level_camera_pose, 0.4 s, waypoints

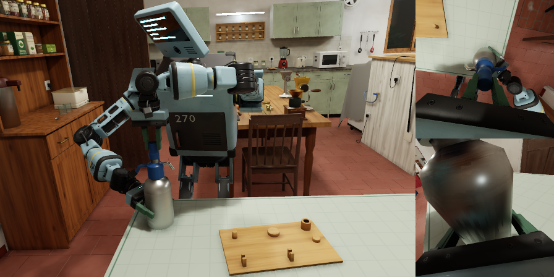R -187 546 890, 81 30 -50, -53 0 -85, 96. L -193 315 894, -1 100 1, -100 -1 9, 29. Base. Camera 610, -1 31 95, 100 4 0
R453637472581530450447500415096 L452579473499600501400499509029 B500500500

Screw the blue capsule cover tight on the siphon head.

R453637472581530450447500415080 L452579473499600500449499586016
